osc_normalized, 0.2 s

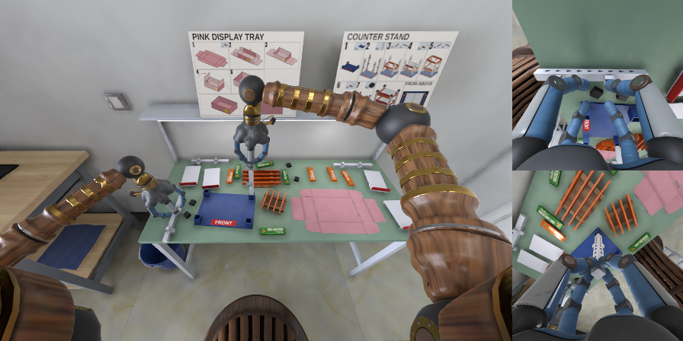R 646 22 280, -1 3 -100, -100 6 2, 14, tips 0 -13 178, 15 0 178, 0 20 178, -18 0 179. L 545 382 63, 0 -22 -98, 70 70 -16, 45, tips 0 33 179, 33 0 179, 0 -32 179, -33 0 179. Base. Head 0 46. Camera 117 3 765, 69 0 -72, 0 -100 0

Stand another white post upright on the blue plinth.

[0.001, -0.001, -0.020, 0.000, 0.000, 0.000, 1.00, 0.000, 0.000, 0.000, 0.000, 0.000, 0.000, 0.000, 0.000, 0.000, 0.000, 0.000, 0.000, -0.016, 0.071, -0.079, 0.136, 0.001, 0.000, 0.54, 0.000, 0.000, 0.000, 0.000, 0.000, 0.000, 0.000, 0.000, 0.000, 0.000, 0.000, 0.000, 0.000, 0.000, 0.000, 0.000, 0.000]
